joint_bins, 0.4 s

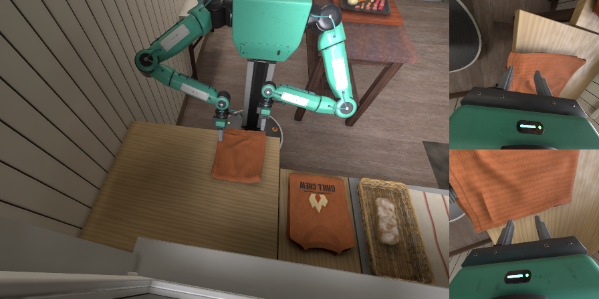R joints 74 42 -111 121 41 -70 3, 479 -159 897, 34 1 -94, 94 1 34, 46. L joints 42 28 -92 128 15 -99 5, 367 54 883, 43 1 -90, 90 1 43, 46. Torso joints 760. Base. Camera 1129 -15 1871, -50 -10 -86, -17 98 -1

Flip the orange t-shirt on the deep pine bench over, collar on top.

107 136 115 161 60 102 163 107 122 128 102 134 79 122 142 114 127 128 128 128
